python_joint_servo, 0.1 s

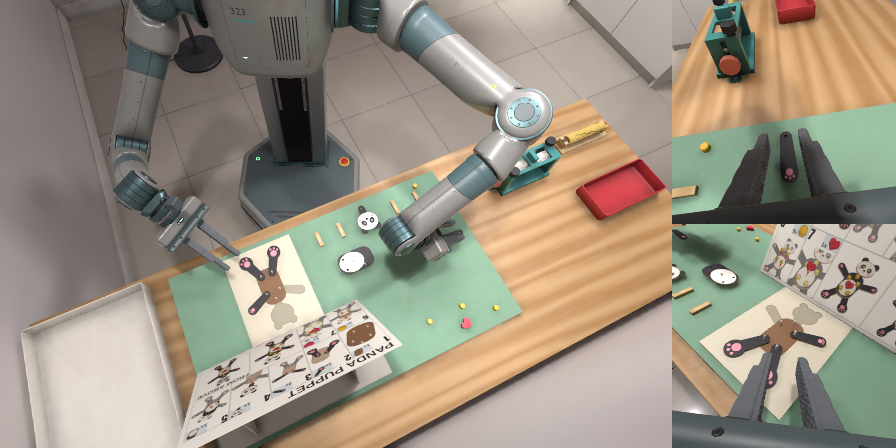R joints 29 26 -22 118 -120 81 -17, 606 -82 92, 36 67 -65, 88 -47 0, 31. L joints 90 48 -117 101 -104 112 171, 493 493 51, -33 69 -65, 90 44 0, 37. Torso joints 680. Base. Camera 893 181 1005, -39 0 -92, -4 100 1
right.servo_j([0.503, 0.462, -0.391, 2.051, -2.089, 1.417, -0.291])
right.gripper.move(0.031)
left.servo_j([1.563, 0.842, -2.050, 1.770, -1.816, 1.954, 2.988])
left.gripper.move(0.037)
torso.move(0.680)
base.move(0.000, 0.000, 0.000)

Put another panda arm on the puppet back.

left.servo_j([1.544, 0.838, -2.055, 1.761, -1.833, 1.937, 2.985])
